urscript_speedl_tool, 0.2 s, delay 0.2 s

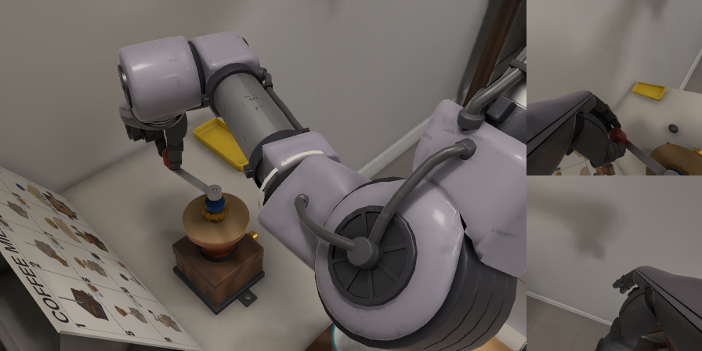R 562 285 1010, 0 100 0, -52 0 85, 96, tips 15 -12 123, 26 105 124, 5 106 125, -16 106 122, -40 102 103. L -123 477 522, 0 100 -1, 35 -1 -94, 19, tips 15 -29 124, 22 -64 125, 5 -62 125, -12 -43 55, -28 -41 50. Base. Camera 1455, 1 70 71, 100 -2 0

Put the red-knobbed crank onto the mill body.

speedl(in_tool([0.000, 0.000, 0.000, 0.00, 0.00, 0.00]), a=5) # right
rq_move(0) # right
set_thumb([0.000, 0.000, 0.000]) # right
set_index([0.000, 0.000, 0.000]) # right
set_middle([0.000, 0.000, 0.000]) # right
set_ring([0.000, 0.000, 0.000]) # right
set_little([0.000, 0.000, 0.000]) # right
speedl(in_tool([-0.002, 0.000, 0.012, 0.00, 0.00, 0.00]), a=5) # left
rq_move(244) # left
set_thumb([0.000, 0.000, 0.000]) # left
set_index([0.000, 0.000, 0.000]) # left
set_middle([0.000, 0.000, 0.000]) # left
set_ring([0.000, 0.000, 0.000]) # left
set_little([0.000, 0.000, 0.000]) # left
set_base([0.000, 0.000, 0.00])
